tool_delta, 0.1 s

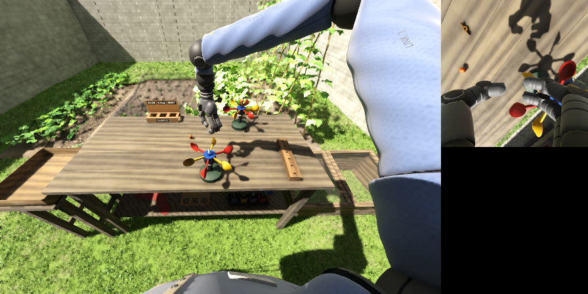R -60 478 629, 1 100 -2, 58 -2 -81, 31, tips 0 -27 159, 15 26 160, -15 25 160. Base. Camera 1507, 0 70 72, 100 0 0

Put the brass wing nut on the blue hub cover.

R533450515502501490501t500500501i500500500m500500500 B500500500
